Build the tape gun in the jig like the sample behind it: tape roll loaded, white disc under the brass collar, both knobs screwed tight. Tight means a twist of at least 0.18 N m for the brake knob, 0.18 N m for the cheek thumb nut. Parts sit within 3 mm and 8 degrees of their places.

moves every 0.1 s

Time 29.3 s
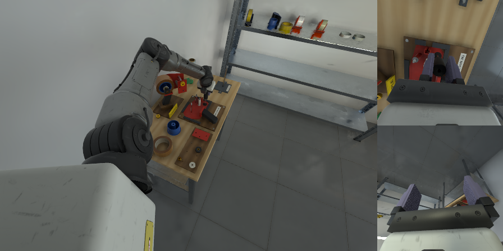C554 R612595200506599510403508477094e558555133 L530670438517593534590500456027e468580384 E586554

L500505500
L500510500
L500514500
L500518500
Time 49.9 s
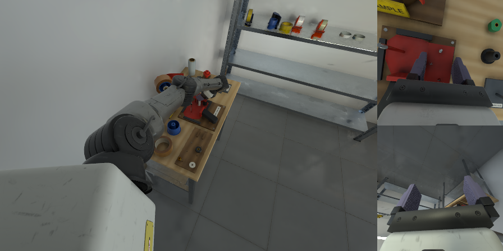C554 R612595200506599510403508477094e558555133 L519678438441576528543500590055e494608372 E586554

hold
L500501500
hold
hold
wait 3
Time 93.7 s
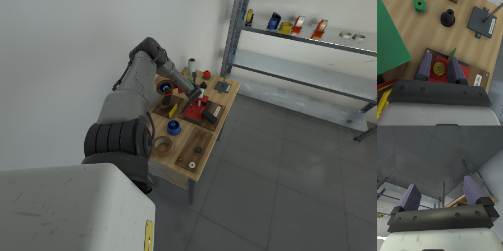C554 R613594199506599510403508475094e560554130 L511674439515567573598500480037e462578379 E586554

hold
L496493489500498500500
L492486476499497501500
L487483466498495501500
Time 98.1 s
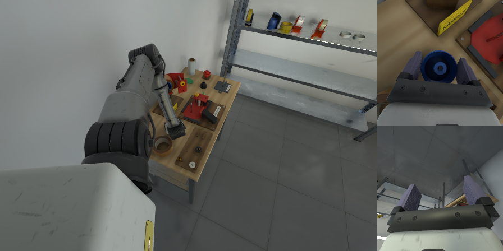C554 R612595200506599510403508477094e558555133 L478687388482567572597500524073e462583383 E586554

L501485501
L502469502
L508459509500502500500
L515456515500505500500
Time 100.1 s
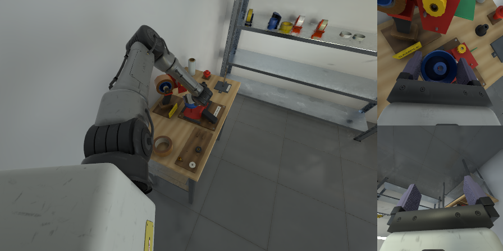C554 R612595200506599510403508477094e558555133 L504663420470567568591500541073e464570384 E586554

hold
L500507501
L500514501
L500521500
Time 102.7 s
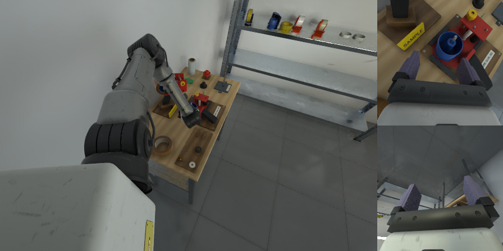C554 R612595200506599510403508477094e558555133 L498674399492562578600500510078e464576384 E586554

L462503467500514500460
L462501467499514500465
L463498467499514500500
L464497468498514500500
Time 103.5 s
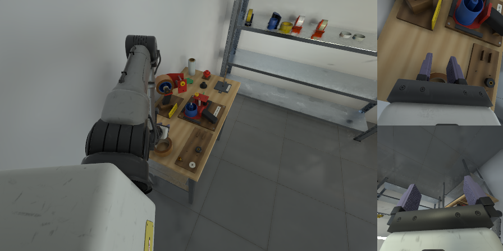C554 R613594199506599510403508475094e560554130 L465672367523565572595500470034e458574379 E586554

L471505475498511501500
L478510481498509500500
L488513490499505500500
L496513496
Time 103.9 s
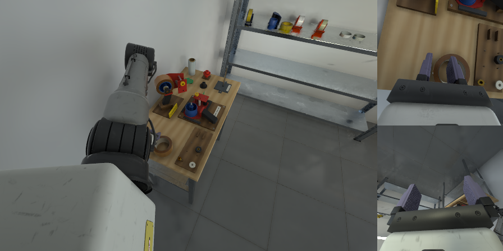C554 R612595200506599510403508477094e558555133 L457676363533567567590499456034e456582383 E586554

L501508500
hold
hold
hold
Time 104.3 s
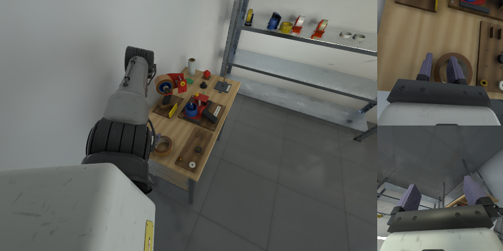C554 R612595200506599510403508477094e558555133 L457678363533567567590499457034e456584383 E586554

L499505498
L498510496
L498513497
L499512499
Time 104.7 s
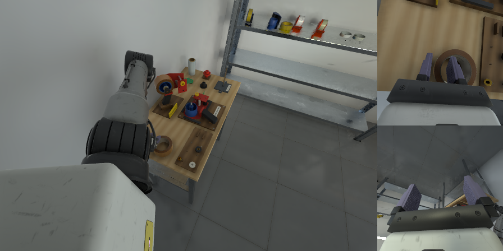C554 R612595200506599510403508477094e558555133 L456682362533567567590499457034e455588382 E586554

L500509500
L500506500
hold
L500501500
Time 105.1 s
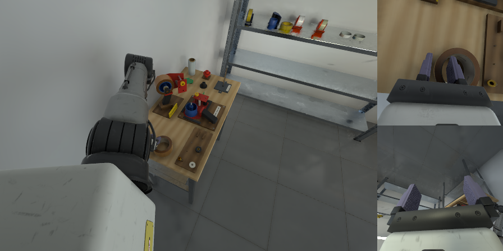C554 R612595200506599510403508477094e558555133 L456685362532567567590499457034e454590381 E586554

L500500500501500500467
hold
hold
hold
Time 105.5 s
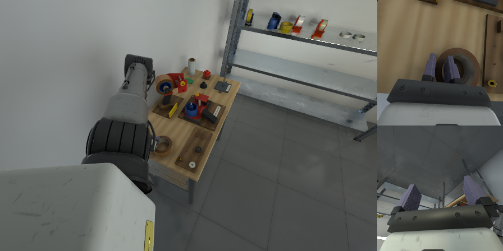C554 R612595200506599510403508477094e558555133 L456685362533567567590500457018e454591381 E586554

hold
hold
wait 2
L502488503
L506475508
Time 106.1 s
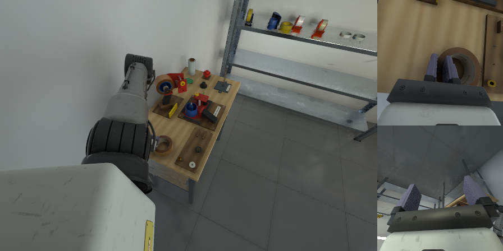C554 R612595200506599510403508477094e558555133 L457683362532567567590500457017e454589382 E586554

L514468522500499500500
L521468533500498500500
L527469540
L528472541500499499500e515448499
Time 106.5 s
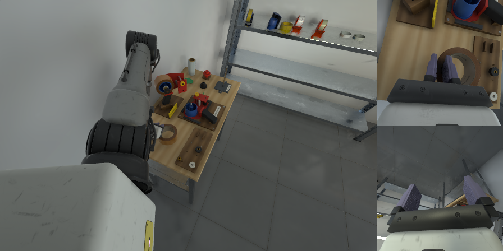C554 R613594199506599510403508475094e560554130 L463669370530567568592500460017e460568379 E586554

L528475543500499499500e510451496
L528477544
L529479545500498500500
L529481545500497500500
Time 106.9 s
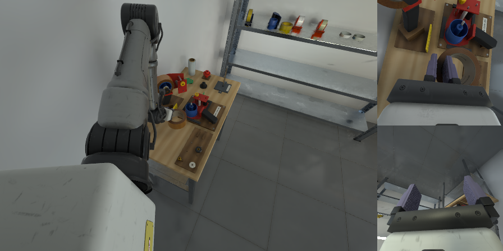C554 R612595200506599510403508477094e558555133 L477660393530567568592500460017e466550382 E586554

L529485546500496499500
L529489547500495499500
L528497547500493500500
L526506544500493500500
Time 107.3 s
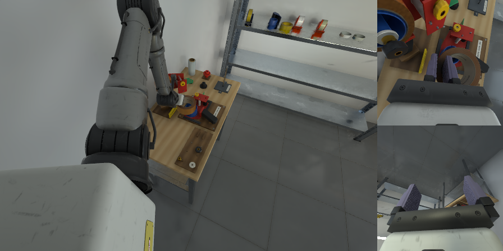C554 R612595200506599510403508477094e558555133 L489656413524567570595500467016e468544380 E586554

L519517532500495499500
L511524519500497499500
L504523507
L501516501
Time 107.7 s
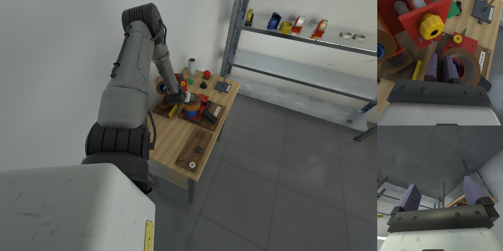C554 R612595200506599510403508477094e558555133 L495664423521567571596500473016e467554383 E586554

L500510499
L500509500
L500508500
L500507500
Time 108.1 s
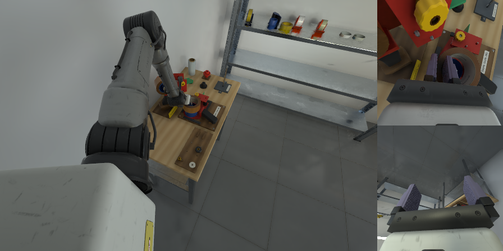C554 R612595200506599510403508477094e558555133 L495669423521567572596500472016e466559383 E586554

L500504499
hold
L500500500
hold
hold
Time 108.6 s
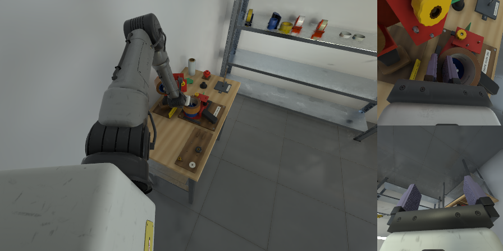C554 R612595200506599510403508477094e558555133 L495670423521567571596500472016e466560383 E586554

L500505500
L500512500
L500514500
L500513499
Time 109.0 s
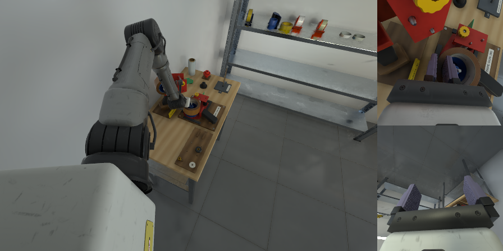C554 R612595200506599510403508477094e558555133 L495674423521567572596500472016e465564384 E586554

L500509500
L500507500500500500510
L500504501
L500502500
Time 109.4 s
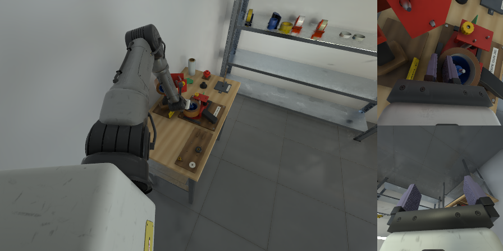C554 R612595200506599510403508477094e558555133 L495678423521567572596500472016e464568384 E586554

hold
hold
hold
hold
hold
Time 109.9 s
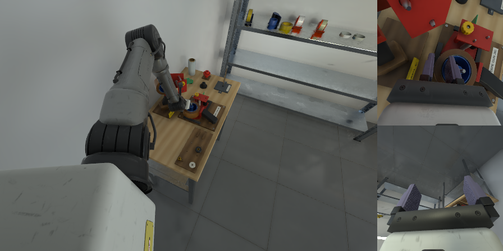C554 R612595200506599510403508477094e558555133 L495678423521567572596500472026e464568384 E586554

L500493488500503500500
L501486473500507500500
L503488460500511500500
L507494452500514500522
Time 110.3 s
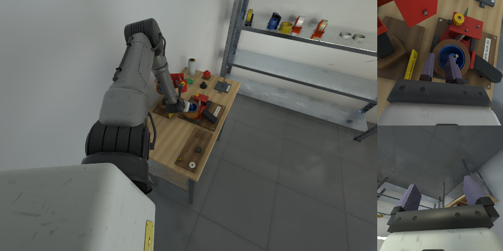C554 R613594199506599510403508475094e560554130 L493672409526567570594500465026e463562379 E586554

L509499447499516501500
L510502446499517501500
L511504447499517500500
L510505447499517500500
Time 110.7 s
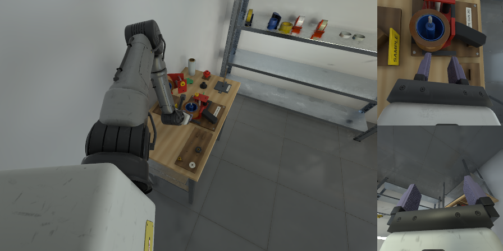C554 R613594199506599510403508475094e560554130 L498673386541568561583500444043e463564379 E586554

L509505446499517500500
L508505446499518501500
L508506446499518501500
L508506446499518501500
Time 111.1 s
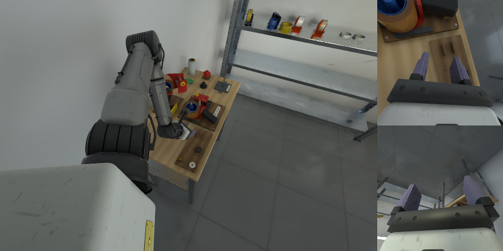C554 R612595200506599510403508477094e558555133 L503676367556569546564500423048e463573384 E586554

L508506446499518500500
L508506446499518500500
L508506446500518501500
L507507447500518501500
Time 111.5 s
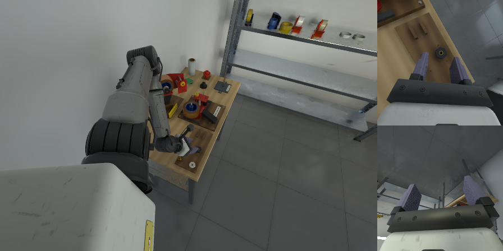C554 R612595200506599510403508477094e558555133 L507678344565570530541500409048e460586383 E586554

L506507454499516501500
L504508465499512501500
L502510481500507500500
L500512493
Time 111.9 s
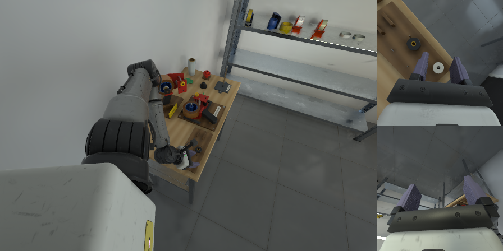C554 R613594199506599510403508475094e560554130 L507681325568571519526500404048e455596375 E586554

L500508499
L500503501
hold
hold
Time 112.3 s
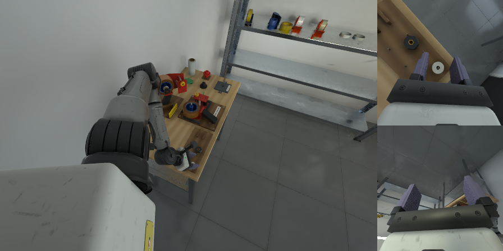C554 R613594199506599510403508475094e560554130 L507683325569570519526500403048e455597375 E586554

L500506500
L500512500
L500513499
L500511500
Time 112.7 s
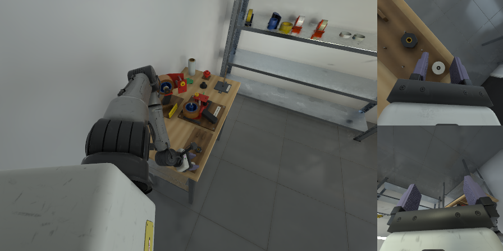C554 R612595200506599510403508477094e558555133 L509688328569570517524500403048e456601379 E586554

L500508500
L500506500
hold
hold
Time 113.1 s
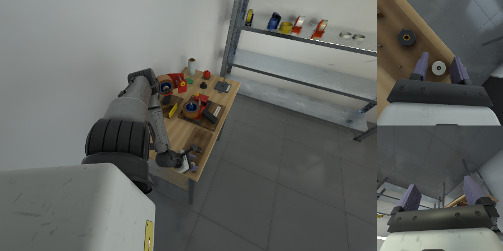C554 R612595200506599510403508477094e558555133 L509690328569570517524500403048e456603378 E586554

L500500500499500500460
L500500500499500500460
L500500501500500500460
hold
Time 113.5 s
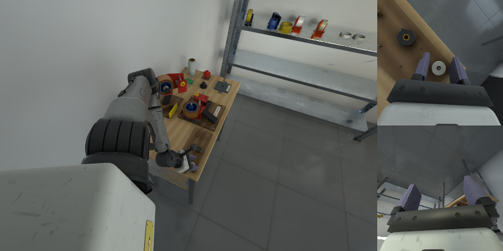C554 R612595200506599510403508477094e558555133 L509690328569571517524499403040e456603378 E586554

L500500500500500500460
hold
hold
hold
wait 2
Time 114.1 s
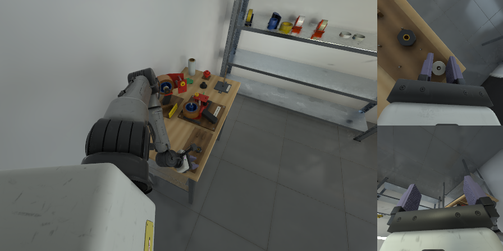C554 R612595200506599510403508477094e558555133 L509690328569571517524499403030e456603378 E586554

L500490503500497500500
L500480507500493500500
L500478518500488501500
L500481530500484500500
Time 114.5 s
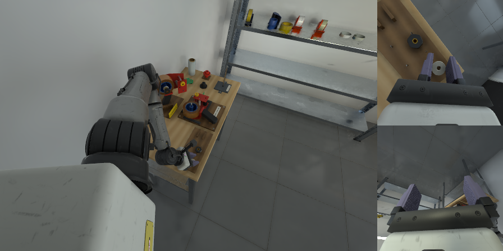C554 R613594199506599510403508475094e560554130 L507683328566571525535499406030e455597375 E586554

L500483539501482500500
L499486545501481500500
L500488549500481500500
L500489552500482500500
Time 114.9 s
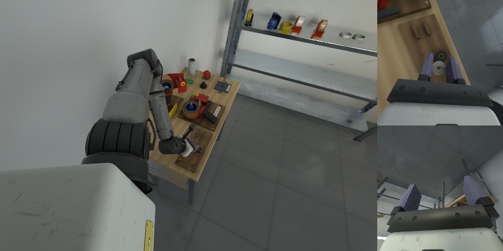C554 R612595200506599510403508477094e558555133 L508678350558571541558500418030e460585383 E586554

L500488553500482500500
L499489553500482500500
L498490553500482500500
L498490553501482500500
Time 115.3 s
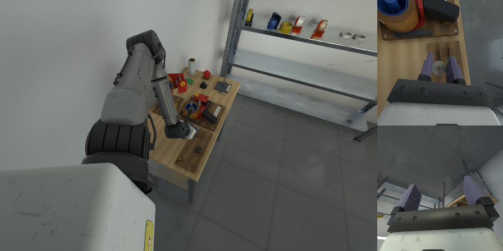C554 R613594199506599510403508475094e560554130 L506672369544571555578499438030e462570379 E586554

L498489553501482500500
L498489552500482500500
L497489551500481500500
L497490550500481501500
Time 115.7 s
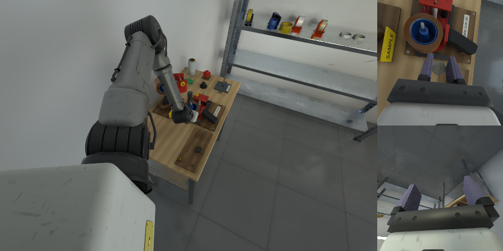C554 R613594199506599510403508475094e560554130 L505668392528571565592499461030e464560379 E586554

L496490550500482501500
L496491548500483500500
L497494541500485500500
L497498531500488500500
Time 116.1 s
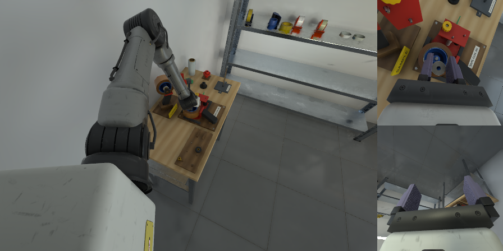C554 R613594199506599510403508475094e560554130 L503664412510571570599500486030e465557378 E586554

L498504516
L499509505500498500500
L500510500
L500509500
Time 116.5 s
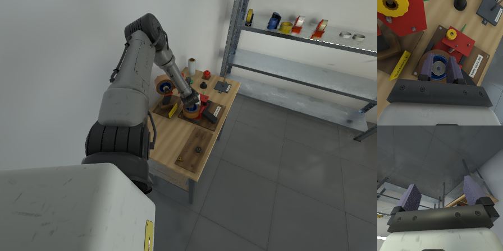C554 R612595200506599510403508477094e558555133 L505668420507571570599500490030e466562384 E586554

L500507500
L500506500
hold
hold
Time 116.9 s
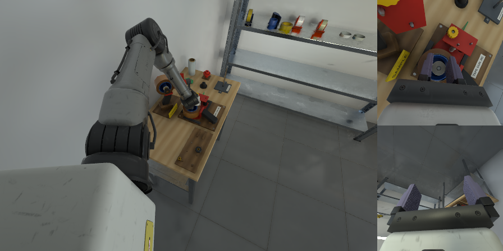C554 R612595200506599510403508477094e558555133 L505671420507571570599500490030e466564384 E586554

hold
L500504500
L500509500
L500511499
